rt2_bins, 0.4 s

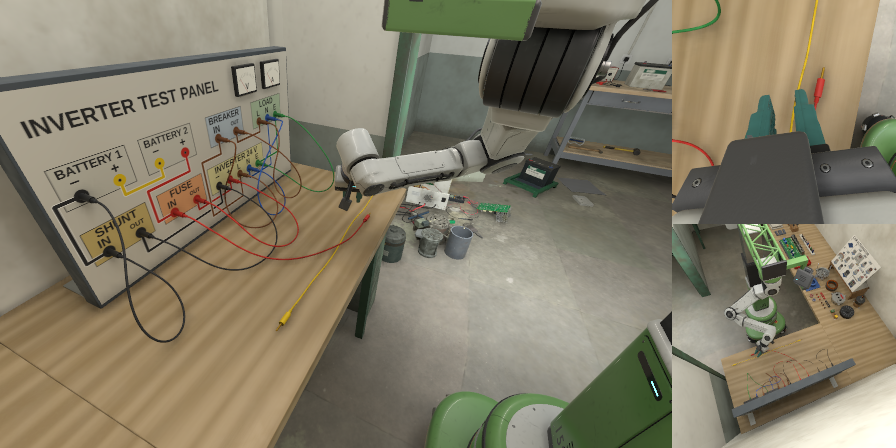R 631 -236 93, 19 -54 -82, -94 -33 -1, 24. Base. Camera 388 475 518, 31 -76 -57, -91 -41 5

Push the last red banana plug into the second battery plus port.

0 103 107 103 128 129 76 190 128 128 128
